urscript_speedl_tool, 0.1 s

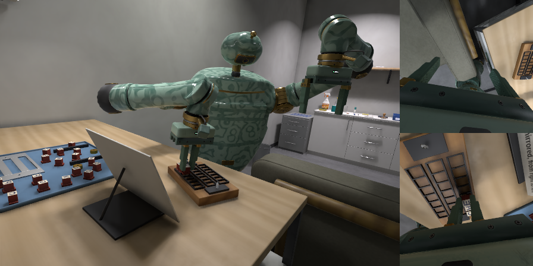R -20 244 587, -11 99 6, -87 -7 -48, 17. L 359 69 645, 0 100 0, -98 0 -19, 110. Base. Camera 301, 2 24 97, 100 -6 0

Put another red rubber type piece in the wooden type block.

speedl(in_tool([-0.007, 0.005, 0.032, 0.32, 0.41, -0.01]), a=5) # right
rq_move(226) # right
speedl(in_tool([0.000, 0.000, 0.000, 0.00, 0.00, 0.00]), a=5) # left
rq_move(0) # left
set_base([0.000, 0.000, -0.01])
